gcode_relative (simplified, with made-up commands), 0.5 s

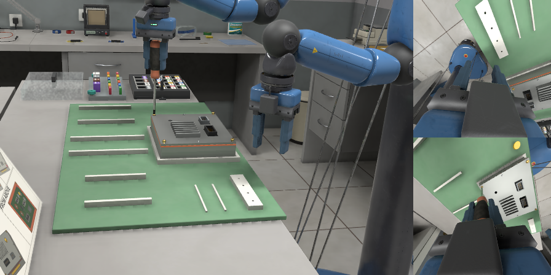R 605 -100 1060, 1 -1 -100, -94 33 -1, 30. L 399 271 968, 0 0 -100, 76 -65 0, 50. Base. Camera 760 1238 1342, -21 -92 -34, -98 20 5

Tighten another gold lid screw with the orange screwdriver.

T1 G91 G1 X0.0 Y-0.1 Z19.8 A0.1 B-0.1 C1.6 S0.5
